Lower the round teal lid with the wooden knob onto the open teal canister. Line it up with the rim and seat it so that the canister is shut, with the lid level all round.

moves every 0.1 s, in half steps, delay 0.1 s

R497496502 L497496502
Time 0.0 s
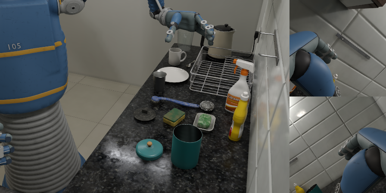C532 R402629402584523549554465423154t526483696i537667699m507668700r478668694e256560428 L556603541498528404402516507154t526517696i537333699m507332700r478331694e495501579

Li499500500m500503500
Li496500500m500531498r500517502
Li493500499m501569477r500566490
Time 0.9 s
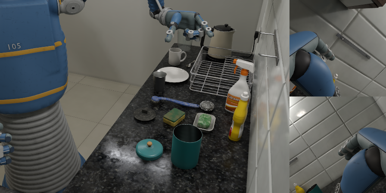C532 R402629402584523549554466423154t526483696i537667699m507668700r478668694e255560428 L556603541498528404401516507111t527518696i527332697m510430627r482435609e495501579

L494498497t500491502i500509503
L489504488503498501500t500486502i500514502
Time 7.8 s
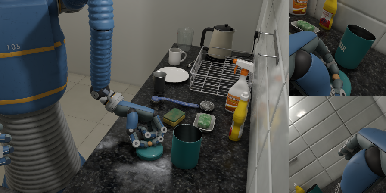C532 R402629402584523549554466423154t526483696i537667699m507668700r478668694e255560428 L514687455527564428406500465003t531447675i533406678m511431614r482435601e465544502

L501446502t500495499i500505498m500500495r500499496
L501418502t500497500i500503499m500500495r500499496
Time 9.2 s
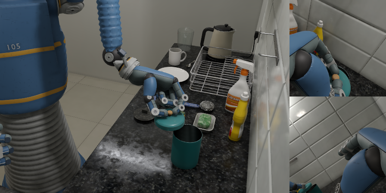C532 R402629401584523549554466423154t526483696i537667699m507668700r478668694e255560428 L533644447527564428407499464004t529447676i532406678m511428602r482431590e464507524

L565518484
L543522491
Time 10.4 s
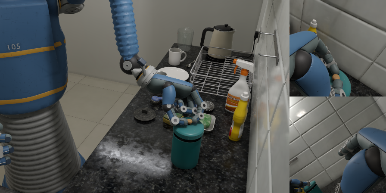C532 R402629402584523549554466423154t526483696i537667699m507668700r478668694e255560428 L548649443529564428407500463005t530447676i533406679m511428602r482431590e471515522

L498506505
L498508504
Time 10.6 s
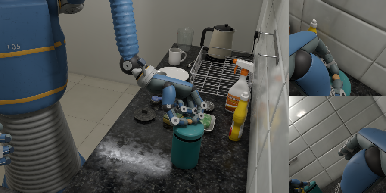C532 R402629402584523549554466423154t526483696i537667699m507668700r478668694e255560428 L548650443529564428407500463005t530447676i533406679m511428602r482431591e471515522

L498510504
L499510503
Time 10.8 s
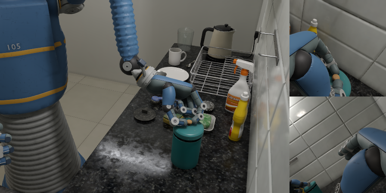C532 R402629402584523549554466423154t526483696i537667699m507668700r478668694e255560428 L548651443529564428407500463005t530447676i533406679m511428602r482431591e472515522

L499512503
L499512503
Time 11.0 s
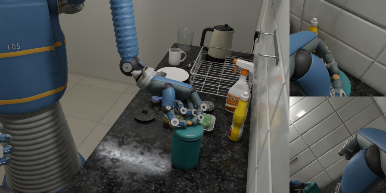C532 R402629402584523549554466423154t526483696i537667699m507668700r478668694e255560428 L548652443529564429407500463005t530447676i533406679m511428602r482431591e472516521

L499512503
L499510503
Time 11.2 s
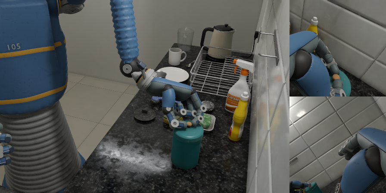C532 R402629402584523549554466423154t526483696i537667699m507668700r478668694e255560428 L548653443529564429407500463005t530447676i533406679m511428602r482431591e472517521

L499510503
L498510504
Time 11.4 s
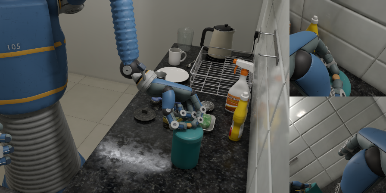C532 R402629402584523549554466423154t526483696i537667699m507668700r478668694e255560428 L548654443529564428407500463005t530447676i533406679m511428602r482431591e473518520

L498510504t501495498i500506497
L499510503t502494498i501507497m500500499e498522480
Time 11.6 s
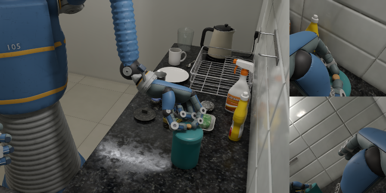C532 R402629402584523549554466423154t526483696i537667699m507668700r478668694e255560428 L548655443529564428407500463005t530447676i533406679m511428602r482431591e473519520

L499510503t501493498
L499512503t501492497i501508496
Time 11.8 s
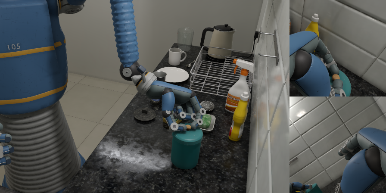C532 R402629402584523549554466423154t526483696i537667699m507668700r478668694e255560428 L548657443529564428407500463004t531447676i532406679m511428602r482431591e473520519

L499514503t501491497i501508496r500500499
L499518503
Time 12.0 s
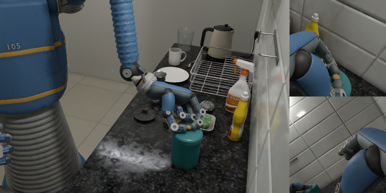C532 R402629402584523549554465423154t526483696i537667699m507668700r478668694e255560428 L548657443529563428407500463004t531447676i533407679m511428601r482431591e473521519

L499496503t500492498
hold
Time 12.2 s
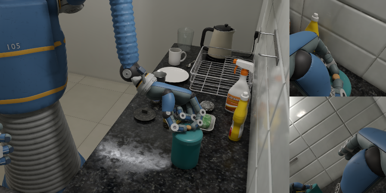C532 R402629402584523549554465423154t526483696i537667699m507668700r478668694e255560428 L548657443529563428407500463004t532447675i533407678m511428601r482431590e473521518

L499496503
hold
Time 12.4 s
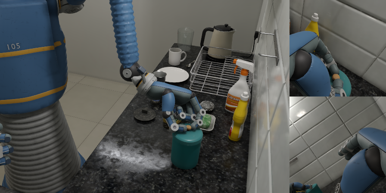C532 R402629402584523549554466423154t526483696i537667699m507668700r478668694e255560428 L548657443529564428407500463004t531447676i532407678m511428601r482431590e473521519

hold
hold
Lt501495498i501505498
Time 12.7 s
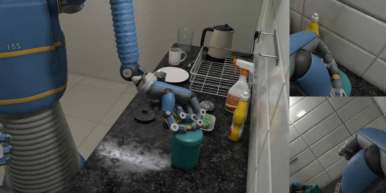C532 R402629402584523549554466423154t526483696i537667699m507668700r478668694e255560428 L548657443529564429407500463004t531447676i532407678m511428601r482431590e473520519

Lt500499500i500501500
Lt500501500i500499500
Lt500502500i500498500
Lt500504500i500497500
Lt500506501i499493500m500501502r500501502
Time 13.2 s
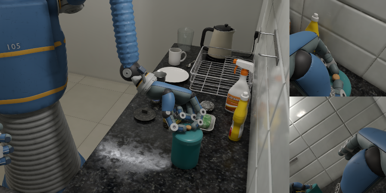C532 R402629402584523549554466423154t526483696i537667699m507668700r478668694e255560428 L548657443529564428407500463006t531449676i532405679m511428601r482431590e473520519

Lt499507501i499492499m500501508r500502508
Lt498507501i499493499m500501509r500502508
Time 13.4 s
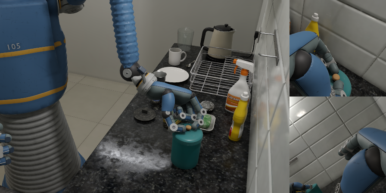C532 R402629402584523549554466423154t526483696i537667699m507668700r478668694e255560428 L548657443529564428407500463012t531452676i532401679m511429603r482432591e473521519

Li499495500m500500510r500501509
Lt498504500i500499500m500500509r500502508
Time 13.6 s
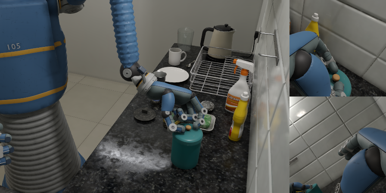C532 R402629402584523549554466423154t526483696i537667699m507668700r478668694e255560428 L548657443529564428407500463017t531455676i531396678m511429610r482433598e473520519

L498496504t498507500i500496500m500501508r500502507
L497490506t496512504i498491502
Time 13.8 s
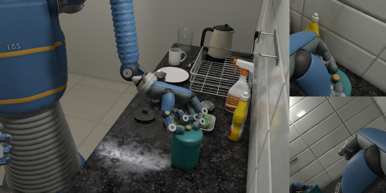C532 R402629402584523549554466423154t526483696i537667699m507668700r478668694e255560428 L548657443529564428407500463019t530457676i531395678m511430616r482435603e473520519

L494478513t496512505i499492502r500500502
L490462522t496511505r500500501
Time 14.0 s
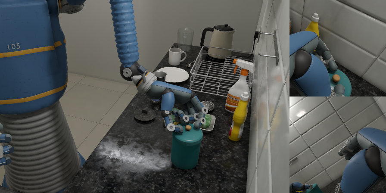C532 R402629402584523549554466423154t526483696i537667699m507668700r478668694e255560428 L548656444529564428407500463028t529463678i530389679m511430619r482435606e473520519

L484448537t496509502
L478434554t502496498
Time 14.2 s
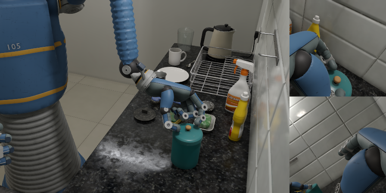C532 R402629402584523549554466423154t526483696i537667699m507668700r478668694e255560428 L547654445529564428407500463036t526471681i530387680m511430619r482435606e473518521

L471432571t504492497
L466434582t503492497
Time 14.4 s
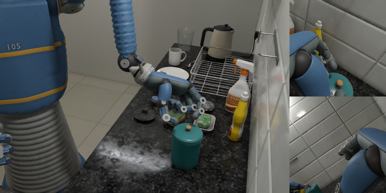C532 R402629402584523549554466423154t526483696i537667699m507668700r478668694e255560428 L545648450529564429407500463035t527469680i530386680m511430619r482435606e472513524

L468438585
L469444580
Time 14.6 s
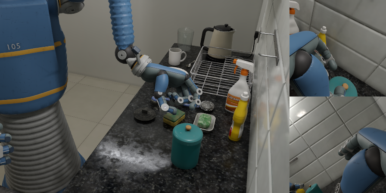C532 R402629402584523549554465423154t526483696i537667699m507668700r478668694e255560428 L542643457529564429407500463030t529464678i530386680m511430619r482435606e471507529

L472454569
L478466551
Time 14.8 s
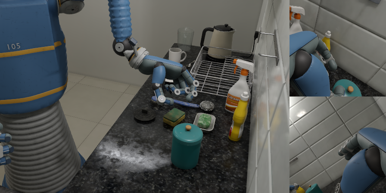C532 R402629402584523549554465423154t526483696i537667699m507668700r478668694e255560428 L539638463529564429407500463029t529464678i530386680m511430619r482435606e470501534

L487478535
L495488519
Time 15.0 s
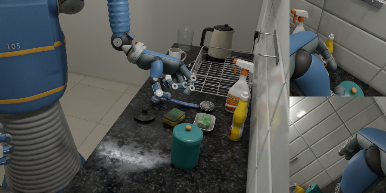C532 R402629402584523549554466423154t526483696i537667699m507668700r478668694e255560428 L538635467529564428407500463029t529464678i530386680m511430619r482435606e469498538

L498492508
hold
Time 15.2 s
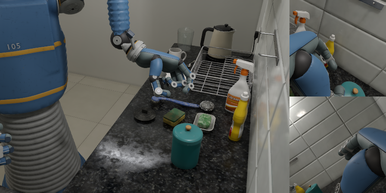C532 R402629402584523549554466423154t526483696i537667699m507668700r478668694e255560428 L537635469529564428407500463029t529464678i530386680m511430619r482435606e469496540

hold
hold
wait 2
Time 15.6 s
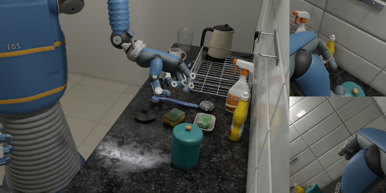C532 R402629402584523549554466423154t526483696i537667699m507668700r478668694e255560428 L537635469529564428407500463029t529464678i530386680m511430619r482435606e469496540

L497496502
hold
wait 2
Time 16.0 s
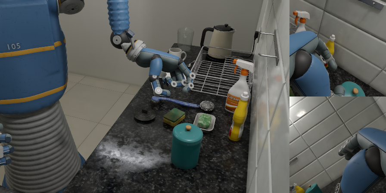C532 R402629402584523549554466423154t526483696i537667699m507668700r478668694e255560428 L537635469529564428407500463029t529464678i530386680m511430619r482435606e469496540

hold
hold
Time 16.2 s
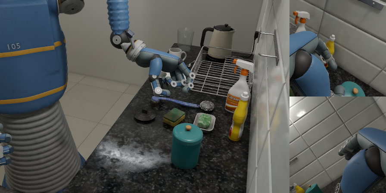C532 R402629402584523549554466423154t526483696i537667699m507668700r478668694e255560428 L537635469529564428407500463029t529464678i530386680m511430619r482435606e468496540

hold
hold
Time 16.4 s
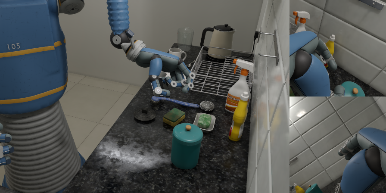C532 R402629402584523549554466423154t526483696i537667699m507668700r478668694e255560428 L537635469529564428407500463029t529464678i530386680m511430619r482435606e468496540

hold
hold
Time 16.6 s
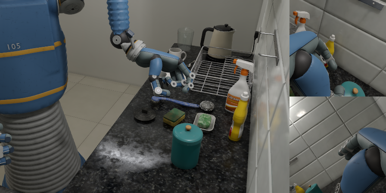C532 R402629402584523549554466423154t526483696i537667699m507668700r478668694e255560428 L537635469529564428407500463029t529464678i530386680m511430619r482435606e468496540

hold
hold
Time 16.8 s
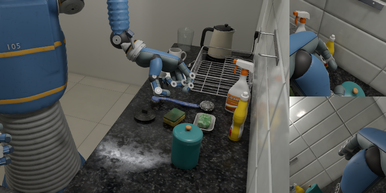C532 R402629402584523549554466423154t526483696i537667699m507668700r478668694e255560428 L537635469529564428407500463029t529464678i530386680m511430619r482435606e468496540

done
